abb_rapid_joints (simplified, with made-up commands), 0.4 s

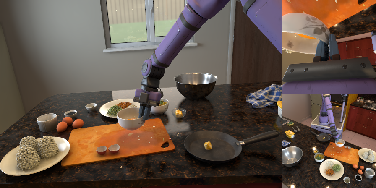R joints -19 39 12 99 21 45 49, 757 280 133, -20 33 -92, -61 -78 -14, 7. Camera -23 462 510, 92 -21 -33, -25 -97 -7
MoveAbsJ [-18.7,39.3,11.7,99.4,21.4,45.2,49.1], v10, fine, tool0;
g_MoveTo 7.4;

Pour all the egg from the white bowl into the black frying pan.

MoveAbsJ [-10.4,33.0,12.9,112.1,23.1,41.9,40.1], v300, fine, tool0;
g_MoveTo 0.2;
